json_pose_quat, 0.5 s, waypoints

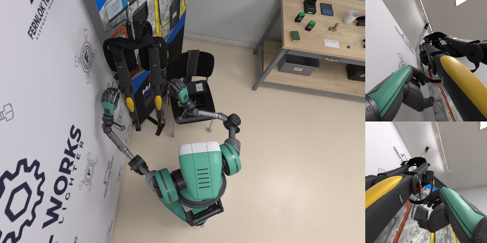R 589 -20 1243, 88 48 5, 0 -10 100, 39, tips 15 20 125, 21 74 126, 4 73 125, -13 74 122, -28 76 109. L 652 277 1247, 75 -65 5, -1 -9 -100, 39, tips 15 -20 124, 21 -73 125, 4 -74 125, -13 -74 122, -27 -76 110. Base. Camera -19 242 2409, 30 -20 -93, -39 -92 7
{"right": {"position": [0.589, -0.020, 1.243], "rotation": [0.343, 0.378, 0.578, 0.637], "gripper": 0.039, "thumb": [0.015, 0.020, 0.125], "index": [0.021, 0.074, 0.126], "middle": [0.004, 0.073, 0.125], "ring": [-0.013, 0.074, 0.122], "little": [-0.028, 0.076, 0.109]}, "left": {"position": [0.652, 0.277, 1.247], "rotation": [0.275, -0.310, 0.614, -0.672], "gripper": 0.039, "thumb": [0.015, -0.020, 0.124], "index": [0.021, -0.073, 0.125], "middle": [0.004, -0.074, 0.125], "ring": [-0.013, -0.074, 0.122], "little": [-0.027, -0.076, 0.110]}, "base": [0.000, 0.000, 0.000]}

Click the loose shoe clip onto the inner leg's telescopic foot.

{"right": {"position": [0.585, -0.021, 1.130], "rotation": [0.348, 0.379, 0.572, 0.639]}, "left": {"position": [0.647, 0.276, 1.133], "rotation": [0.277, -0.308, 0.612, -0.674], "ring": [-0.012, -0.074, 0.122]}}
